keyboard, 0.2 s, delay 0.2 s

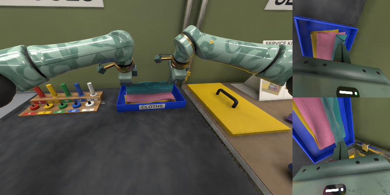R 124 221 452, -4 87 50, -9 -50 86, 2. L -87 224 430, -5 86 50, -8 -51 86, 2. Base. Head -6 36. Camera 317, 0 58 81, 100 0 0

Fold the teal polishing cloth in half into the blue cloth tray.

R> d1 f10 s11 x2 L> d1 f10 s10 x2
